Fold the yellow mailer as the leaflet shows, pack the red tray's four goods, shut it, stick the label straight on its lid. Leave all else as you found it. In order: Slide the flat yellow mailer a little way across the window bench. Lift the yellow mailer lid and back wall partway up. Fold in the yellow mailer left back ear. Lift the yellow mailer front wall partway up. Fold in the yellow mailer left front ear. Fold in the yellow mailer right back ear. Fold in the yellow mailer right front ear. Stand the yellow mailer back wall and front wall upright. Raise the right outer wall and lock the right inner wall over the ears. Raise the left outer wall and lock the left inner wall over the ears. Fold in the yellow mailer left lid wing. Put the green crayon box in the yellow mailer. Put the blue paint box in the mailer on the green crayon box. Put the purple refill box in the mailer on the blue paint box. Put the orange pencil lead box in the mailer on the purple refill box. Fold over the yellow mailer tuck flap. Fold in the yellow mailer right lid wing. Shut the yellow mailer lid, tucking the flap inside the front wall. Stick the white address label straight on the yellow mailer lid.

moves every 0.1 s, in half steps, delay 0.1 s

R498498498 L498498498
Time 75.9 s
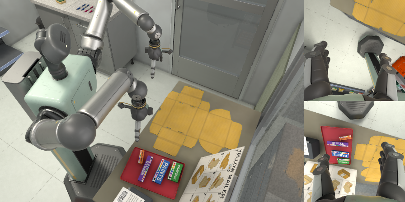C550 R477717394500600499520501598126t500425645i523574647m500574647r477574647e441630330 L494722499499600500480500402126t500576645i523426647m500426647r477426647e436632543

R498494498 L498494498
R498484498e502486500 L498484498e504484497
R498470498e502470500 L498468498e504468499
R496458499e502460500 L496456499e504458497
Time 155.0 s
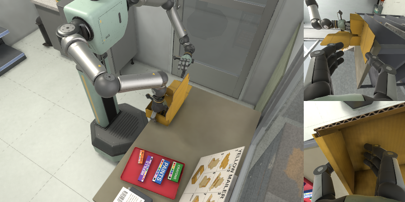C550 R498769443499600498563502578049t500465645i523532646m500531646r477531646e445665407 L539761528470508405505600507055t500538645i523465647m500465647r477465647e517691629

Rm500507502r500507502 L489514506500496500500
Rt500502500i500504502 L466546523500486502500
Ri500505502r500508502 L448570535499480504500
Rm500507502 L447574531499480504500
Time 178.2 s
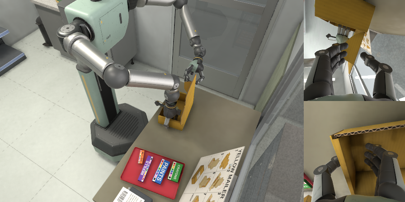C550 R514766432498600497543503590050t500465645i523537648m500533648r477534648e454657413 L548742488472522407595520476036t500526644i523474646m500472646r477467646e535675609

R489418506500494500500i500496499e491448496 L436502576535502489500i500498500r500501500e477440560
R471436510502494500500 L440504575537502491500t500502500m500499500r500502500e471456557
R450460514504496497500 L457504551527500493500i500499500r500503500e476478542
R429478520507496496500 L478502523e489498516
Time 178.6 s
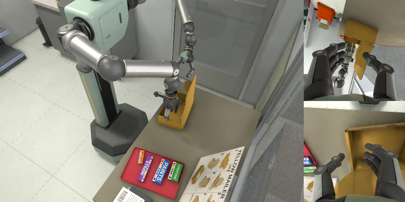C550 R512748433498600496539504592049t500465645i523534647m500533647r477533647e451645411 L535743506475548416597518481044t500531645i523470646m500470646r477467647e529663625

R438490517 L494500501504502499500
R471496508
hold
hold
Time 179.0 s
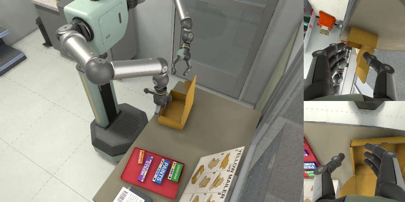C550 R501745437500600499537500593050t500465645i523534647m500533647r477533647e442644405 L532743509475553419597517482045t500532645i523470646m500470646r477470647e527662628

R498498500502500500500
hold
hold
R498500500 L494498499
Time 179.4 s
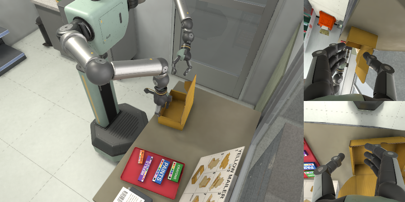C550 R501745437500600500537500593050t500465645i523534647m500533647r477533647e441644405 L533744509475553419597518482045t500532645i523470646m500470646r477470647e527662628

hold
L498498500
hold
hold
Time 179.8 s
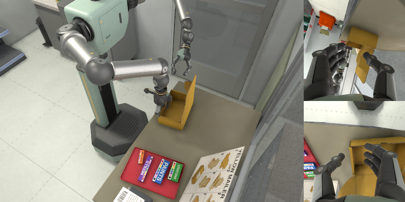C550 R501745437500600500537500593050t500465645i523534647m500533647r477533647e442644405 L532743509475553419597518482045t500532645i523470646m500470646r477470647e527662628

B500499502
B501490510
B504476525
L495498495500500500500 B507461540
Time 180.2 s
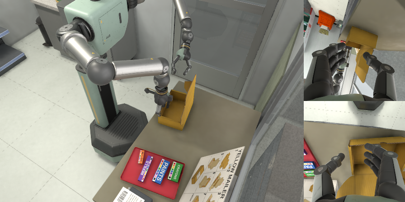C550 R502745437500600500535500594050t500465645i523534647m500533647r477533647e442644404 L532743510477553418597518484045t500532645i523470646m500470646r477470647e525662628

B509451551
B510447555
B510449553
B508456546
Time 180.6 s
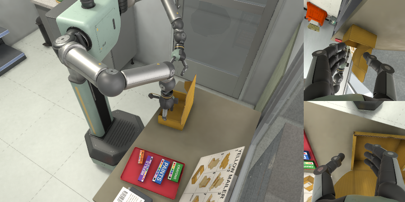C550 R509746430500600501521499598050t500465645i523534647m500533647r477533647e454644390 L527743506490553416598518499045t500532645i523470646m500470646r477470647e504662624

B506467535
B503483518
hold
hold
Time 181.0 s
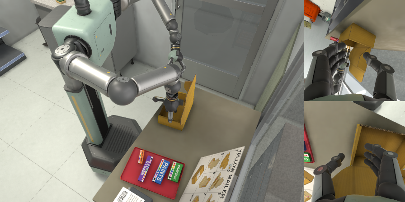C550 R514746427500600501512499599050t500465645i523534647m500533647r477533647e465644382 L525743505497553415598518508045t500532645i523470646m500470646r477470647e489662620

hold
hold
R497500495500500500500
hold
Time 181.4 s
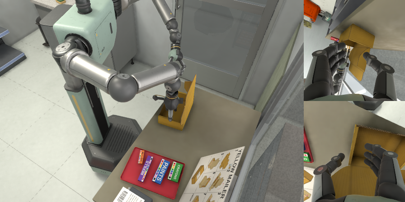C550 R514745429500600500512500599050t500465645i523534647m500533647r477533647e465644382 L526743507497553415598518508045t500532645i523470646m500470646r477470647e489662620

hold
hold
hold
R478498460500504500500t500496500i500503500m500504500r500503500
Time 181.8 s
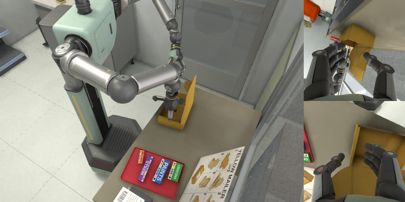C550 R514745429500600500512500599050t500465645i523534647m500533647r477533647e465644382 L525743506497553415598518507045t500532645i523470646m500470646r477470647e489662620

R457500417500508500500t500493500i500506500m500507500r500507500 L498498498
R447500398500510500500t500490500i500509500m500510500r500510500
R450500402500510500500t500488500i500511500m500511500r500511500e432498446
R460502404500510500500t500488500i500512500m500511500r500512500e436496456
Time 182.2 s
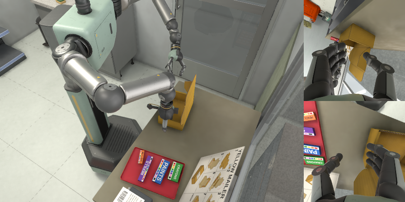C550 R505746412500600500518500598065t500459645i523540647m500541647r477541647e454644372 L525743506497553415598518507045t500532645i523470646m500470646r477470647e489662620

R477506407500510500500t500488500i500512500m500512500r500512500
R497512405498510500500t500488500i500512500m500512500r500512500
R511516402498510500500t500487500i500511500m500512500r500511500
R523520402500510500500t500486500i500511500m500511500r500511500
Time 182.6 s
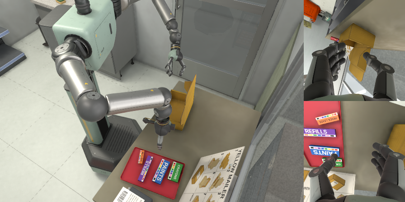C550 R502748391500600500525500597093t500445645i523555647m500555647r477555647e442645364 L525743506497553415598518508045t500532645i523470646m500470646r477470647e489662620

R532522404500510500500t500488499i500511499m500511499r500511499
R534522403498510500500t500491500i500511499m500511499r500511499
R532522406498508498500t500490500i500510500m500510500r500510500e527510515
R532522406500508498500t500492500i500506500m500506500r500506500
